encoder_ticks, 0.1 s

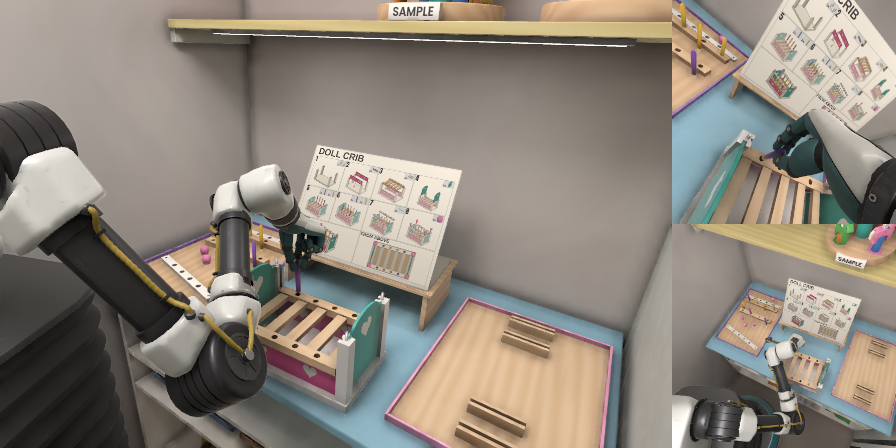R joints 2 37 126 18 -90 39, 426 -368 169, 0 1 -100, 93 -37 0, 3, tips 16 35 125, 24 53 126, 7 54 126, -10 41 60, -21 40 55. Torso joints 351. Base. Camera -323 -604 601, 90 19 -40, 22 -98 3
2071,2466,3481,2250,1023,2489,3,16,35,125,24,53,126,7,54,126,-10,41,60,-21,40,55,351,0,0,2048

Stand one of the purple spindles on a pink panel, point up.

2076,2463,3473,2254,1021,2484,0,16,41,123,23,50,125,6,50,124,-10,41,60,-21,40,55,351,0,0,2048
